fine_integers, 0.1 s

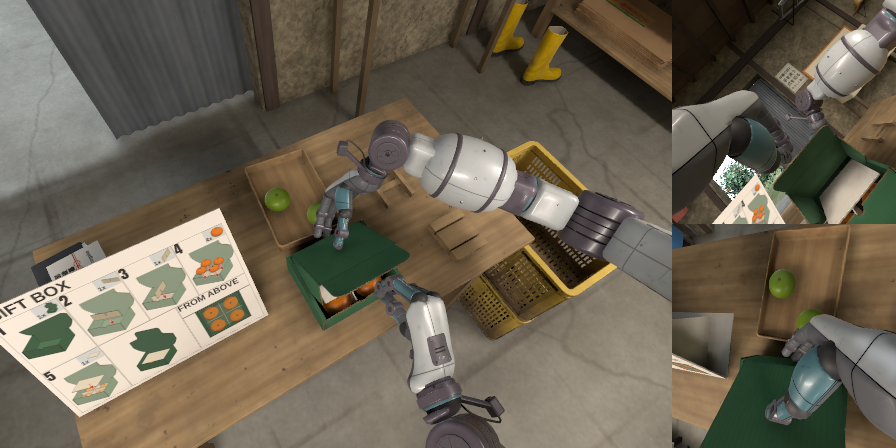R 723 -67 103, -44 72 -54, 68 -13 -73, 85, tips 21 5 153, 30 111 155, 6 110 154. L 510 -12 259, 77 -12 -62, -51 46 -72, 0, tips 21 -52 152, 30 -64 155, 6 -63 153. Base. Camera 424 229 910, 34 -35 -87, -66 -75 5
72261,-6695,10319,-18335,-11001,75,8527,2089,500,15340,2952,11093,15494,589,11041,15438,50968,-1242,25861,-11516,20377,-6989,0,2070,-5190,15234,2961,-6422,15458,594,-6303,15287,0,0,0

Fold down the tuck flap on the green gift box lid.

72230,-6703,10239,-18343,-11029,49,8485,1993,596,15240,2948,11113,15492,604,11011,15443,51305,-2131,26314,-13581,19697,-7396,0,2170,-5190,15134,3061,-6322,15358,594,-6603,15387,5,-7,2
